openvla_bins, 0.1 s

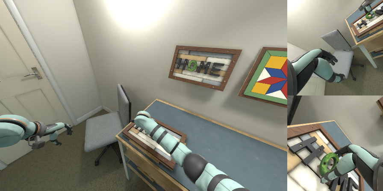R 44 229 680, 2 85 53, 56 -45 70, 73, tips 14 -5 105, 18 82 106, 3 79 105. L -369 199 456, -1 84 54, -17 53 -83, 41, tips 13 -12 105, 18 -66 105, 3 -66 106. Base. Head 0 27. Camera 622, 0 -84 -54

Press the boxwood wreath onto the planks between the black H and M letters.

128 128 128 128 128 128 185 128 128 128 128 128 128 128 128 128 128 128 128 128 128 128 132 128 128 128 128 128 128 128 128 128 128 128 128 128 128
